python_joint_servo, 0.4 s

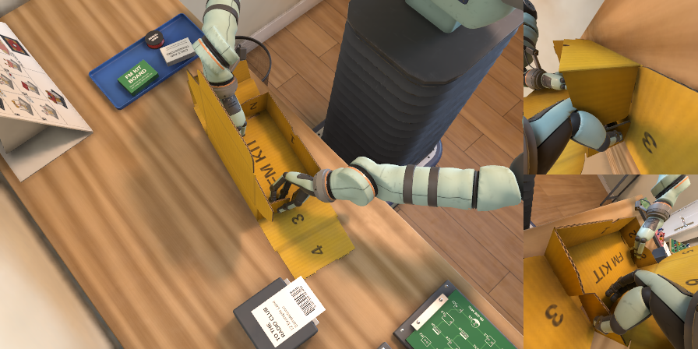R joints 55 32 -43 81 88 -87 -18, 546 -102 45, 19 -25 -95, 13 97 -23, 36, tips 13 15 104, 17 64 106, 3 63 105. L joints 62 50 -79 90 55 -17 -33, 577 104 26, 74 -2 -67, 7 100 5, 0, tips 13 -31 104, 17 -41 105, 4 -43 104. Torso joints 286. Base. Camera 816 345 979, -25 -31 -92, -76 65 -1
right.servo_j([0.955, 0.560, -0.747, 1.420, 1.533, -1.517, -0.306])
right.gripper.move(0.036)
right.move_thumb(0.013, 0.015, 0.104)
right.move_index(0.017, 0.064, 0.106)
right.move_middle(0.003, 0.063, 0.105)
left.servo_j([1.089, 0.869, -1.372, 1.569, 0.957, -0.298, -0.584])
left.gripper.move(0.000)
left.move_thumb(0.013, -0.031, 0.104)
left.move_index(0.017, -0.041, 0.105)
left.move_middle(0.004, -0.043, 0.104)
torso.move(0.286)
base.move(0.000, 0.000, 0.000)

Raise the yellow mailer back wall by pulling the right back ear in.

right.servo_j([1.005, 0.637, -0.717, 1.538, 1.683, -1.607, -0.171])
right.move_thumb(0.012, 0.014, 0.104)
right.move_index(0.018, 0.064, 0.106)
right.move_middle(0.003, 0.064, 0.105)
left.servo_j([1.071, 0.868, -1.352, 1.569, 0.930, -0.299, -0.583])
left.move_thumb(0.018, -0.055, 0.093)
left.move_index(0.016, -0.024, 0.097)
left.move_middle(0.004, -0.037, 0.101)
